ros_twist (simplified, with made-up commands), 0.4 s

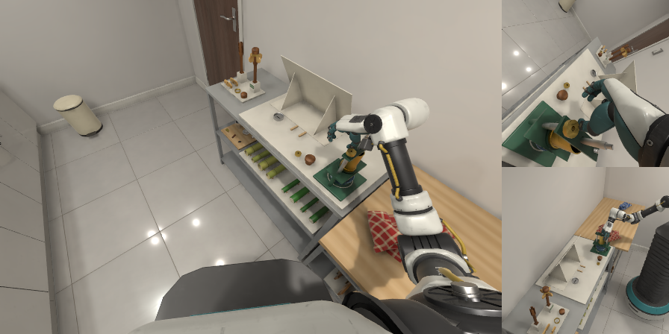R 509 -372 222, 14 -19 -97, 81 59 0, 47, tips 9 22 123, 24 85 125, 6 84 125, -10 40 66, -22 39 60. Base. Camera 71 -12 705, 60 -6 -80, -10 -99 0

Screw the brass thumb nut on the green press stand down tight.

twist: {linear: {x: -0.035, y: -0.007, z: 0.000}, angular: {x: 0.00, y: 0.00, z: 0.00}}
gripper: {position: 0.063}
thumb: {thumb_x: 0.010, thumb_y: -0.023, thumb_z: 0.002}
index: {index_x: 0.000, index_y: 0.000, index_z: 0.000}
middle: {middle_x: 0.000, middle_y: 0.000, middle_z: 0.000}
ring: {ring_x: 0.000, ring_y: 0.000, ring_z: 0.000}
little: {little_x: 0.000, little_y: 0.000, little_z: 0.000}
cmd_vel: {linear: {x: 0.000, y: 0.000}, angular: {z: 0.000}}
